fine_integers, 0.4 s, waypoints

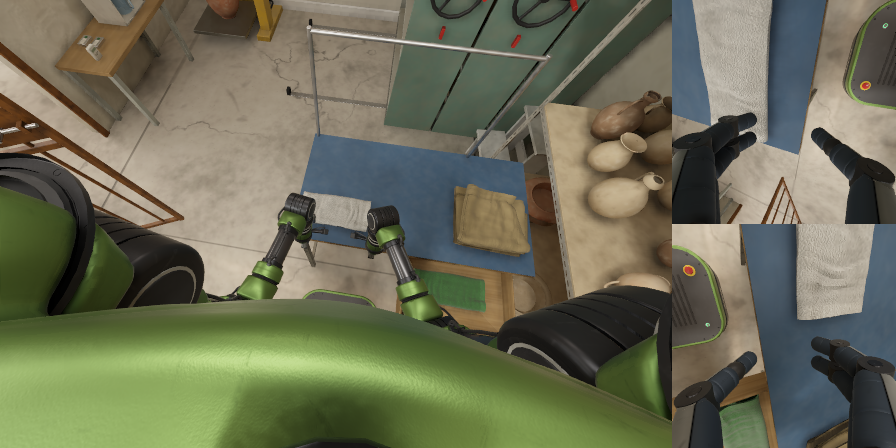R 387 -80 888, 34 0 -94, 94 0 34, 59, tips 0 -39 146, 12 38 146, -12 37 146. L 386 166 887, 34 0 -94, -94 0 -34, 60, tips 0 39 145, 12 -38 147, -12 -38 146. Base. Camera 87 14 1800, 35 5 -94, 16 -99 0
38678,-7981,88804,20342,20302,3546,5915,0,-3880,14581,1152,3765,14648,-1151,3726,14633,38648,16561,88703,-20303,20374,-3605,5957,0,3902,14546,1151,-3766,14658,-1152,-3764,14639,0,0,0

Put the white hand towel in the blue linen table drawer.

38696,-8084,88788,20362,20311,3578,5978,0,-3856,14585,1152,3785,14651,-1151,3764,14637,38671,16459,88717,-20283,20366,-3567,5966,0,3902,14548,1151,-3730,14663,-1152,-3775,14643,788,4304,1
